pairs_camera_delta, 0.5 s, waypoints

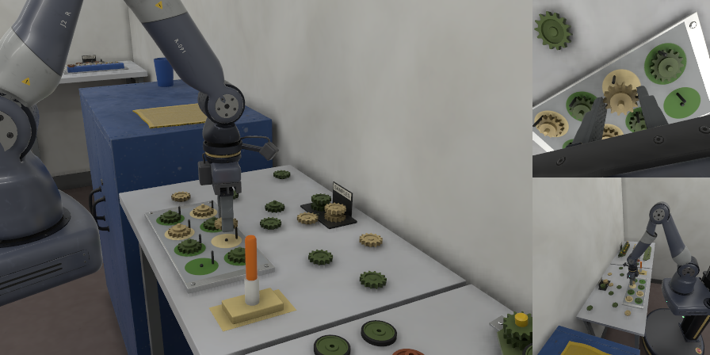R -76 78 975, 1 93 36, 20 35 -92, 42. Base. Camera 1275, -1 -93 -36

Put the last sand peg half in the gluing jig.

position x=-1 y=+27 z=+10 grip=-10 | base forward=+0 left=+0 turn_left=+0.0
